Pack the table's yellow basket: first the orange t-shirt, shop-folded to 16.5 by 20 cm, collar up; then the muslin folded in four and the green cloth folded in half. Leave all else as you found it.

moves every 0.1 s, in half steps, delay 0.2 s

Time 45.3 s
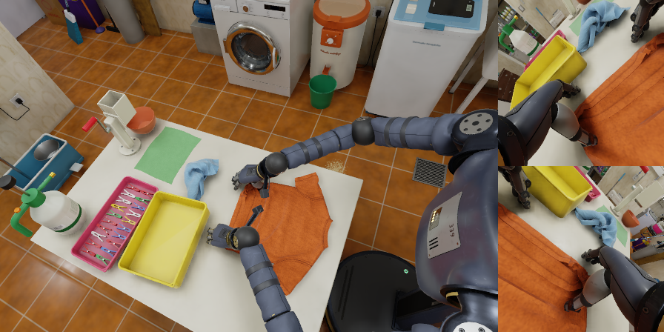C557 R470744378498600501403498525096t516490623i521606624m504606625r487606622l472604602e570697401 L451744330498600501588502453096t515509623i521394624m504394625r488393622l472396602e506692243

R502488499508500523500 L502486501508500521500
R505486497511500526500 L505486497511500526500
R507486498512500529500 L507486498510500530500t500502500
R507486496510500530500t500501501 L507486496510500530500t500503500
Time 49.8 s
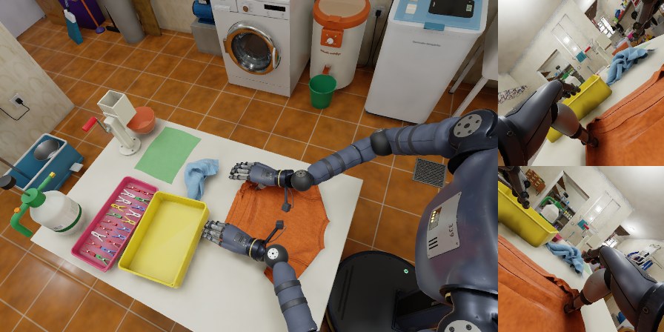C557 R465734381438575524427434515096t515487623i521606624m504606625r487607622l472604602e587711398 L446734331437574524564566462096t515513623i521394624m504394625r488393622l472396602e519706234

R483500509 L482500505e489492509
R483500509 L482500505
R485500508e487492500 L484500506
R488500505e489492501 L488500505
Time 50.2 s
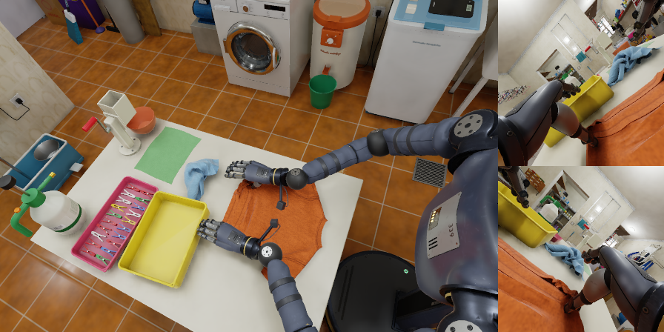C557 R461734382438575524427434515096t515487623i521606624m504606625r487607622l472604602e584710398 L441734333437574524564567462096t515512623i521394624m504394625r488393622l472396602e517705237

hold
hold
hold
R500500500 L500500500
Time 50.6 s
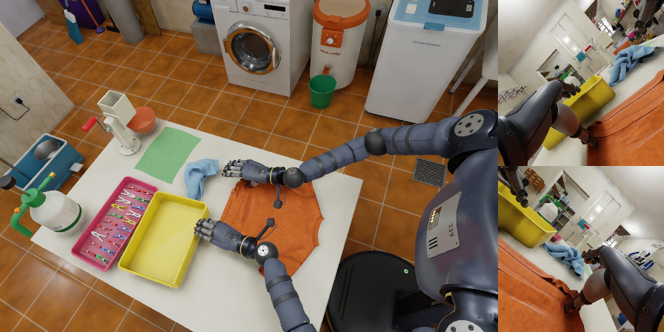C557 R460734383438575524427434515096t515487623i521606624m504606625r487607622l472604602e583709398 L440735333437574524564567462096t515512623i521394624m504394625r488393622l472396602e517704238

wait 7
Rt501501500
hold
hold
hold
Rt500499500
hold
hold
hold
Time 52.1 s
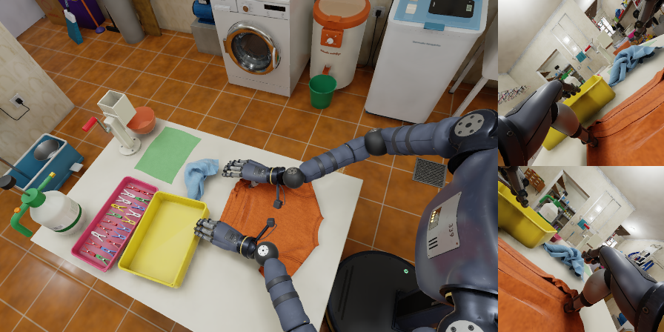C557 R460734383438575524427434515096t516488623i521606624m504606625r487607622l472604602e583709398 L440735333437574524564567462096t515512623i521394624m504394625r488393622l472396602e517704238

hold
Rt499500500
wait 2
R502490499499500498500t500502500i500496501m500498500r500499500l500499501 L502490499501500498500t500498500i500501500m500503500r500502500l500501501
R507480498497500495500t500510501i500486501m500489500r500490500l500493504 L507480498500500494500t500490501i500509501m500511500r500510500l500507504
R514468496496500493500t500513501i500485501m500487500r500489500l500492504 L514468496497500491500t500487501i500515501m500513500r500512500l500508504
